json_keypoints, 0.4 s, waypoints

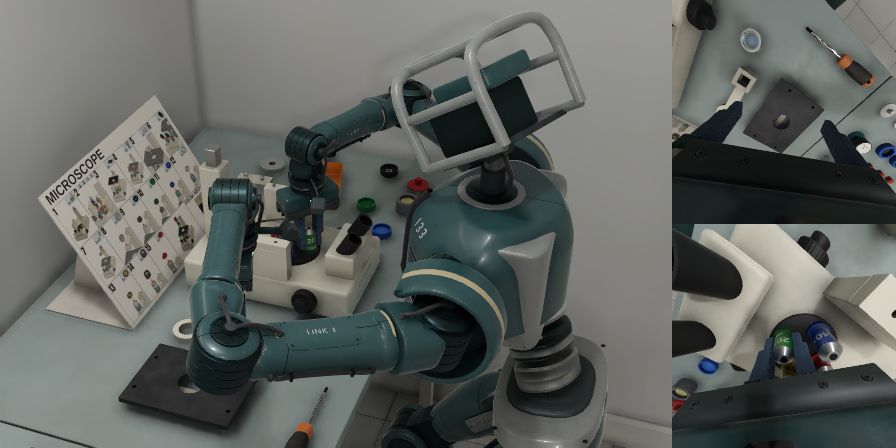R 397 -159 100, 0 0 -100, 67 74 0, 23. L 392 154 180, 1 0 -100, -39 92 0, 110. Base. Camera -169 1226 1161, 29 -77 -56, -94 -34 -1
{"right": {"points": [396.7, -158.7, 220.0, 382.2, -174.5, 100.0, 411.2, -142.6, 100.1]}, "left": {"points": [391.3, 154.0, 299.7, 366.8, 214.2, 179.8, 417.5, 94.5, 179.7]}, "base": [0.0, 0.0, 0.000]}

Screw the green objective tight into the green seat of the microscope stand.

{"right": {"points": [395.4, -158.1, 220.1, 386.5, -162.4, 100.1, 404.4, -153.4, 100.1]}, "left": {"points": [391.5, 154.1, 299.8, 366.8, 214.3, 179.8, 417.0, 94.4, 179.7]}, "base": [-0.5, -0.1, 0.000]}
